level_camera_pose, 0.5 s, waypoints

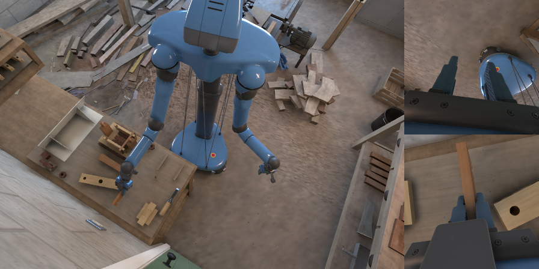R -435 1551 248, -28 82 -50, -87 0 49, 18. L 507 1576 396, 0 100 -1, -100 0 0, 45. Base. Camera 2443, 5 92 39, 100 -5 0
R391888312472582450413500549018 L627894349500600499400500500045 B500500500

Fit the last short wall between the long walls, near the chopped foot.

R393880315472583452410494542000 L627894350500600499400500500045 B500501500
